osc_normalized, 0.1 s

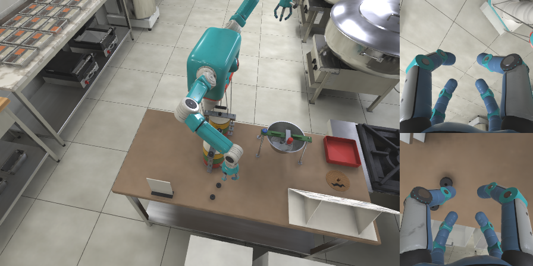R 316 -668 114, 0 0 -100, 95 -33 0, 42, tips 0 -28 123, 28 0 123, 0 28 123, -27 0 123. L 327 367 448, 0 0 -100, 1 -100 0, 42, tips 0 28 123, 28 0 123, 0 -28 123, -28 0 123. Base. Camera 359 -1205 1201, -21 55 -81, 93 36 0

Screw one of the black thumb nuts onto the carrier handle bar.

[-0.045, -0.121, -0.069, 0.005, 0.000, 0.000, 0.34, 0.000, 0.000, 0.000, 0.000, 0.000, 0.000, 0.000, 0.000, 0.000, 0.000, 0.000, 0.000, -0.002, 0.000, 0.001, 0.000, 0.000, 0.000, 0.33, 0.000, 0.000, 0.000, 0.000, 0.000, 0.000, 0.000, 0.000, 0.000, 0.000, 0.000, 0.000, 0.000, 0.000, 0.000]
